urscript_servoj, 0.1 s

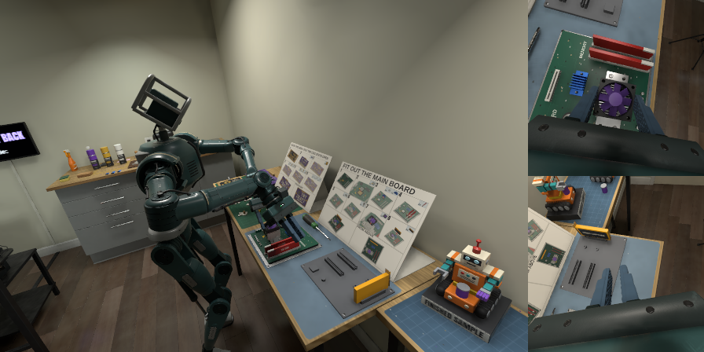R joints 93 76 -97 109 -132 82 86, 496 -487 185, 43 -51 -75, -76 -65 1, 14. L joints 87 -6 -107 80 -102 38 20, 427 -227 82, 16 -57 -81, -96 -28 0, 57. Torso joints 435. Base. Camera 383 -1113 643, 5 93 -36, 99 -10 -13
servoj([1.6266, 1.3299, -1.6973, 1.8979, -2.3100, 1.4251, 1.5054]) # right
rq_move(222) # right
servoj([1.5185, -0.1091, -1.8726, 1.3923, -1.7831, 0.6607, 0.3470]) # left
rq_move(124) # left
set_torso([0.435])
set_base([0.000, 0.000, 0.0000])

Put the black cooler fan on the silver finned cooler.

servoj([1.6260, 1.3291, -1.6976, 1.8957, -2.3098, 1.4235, 1.5048]) # right
servoj([1.5109, -0.1178, -1.8761, 1.3757, -1.7760, 0.6643, 0.3349]) # left
rq_move(146) # left
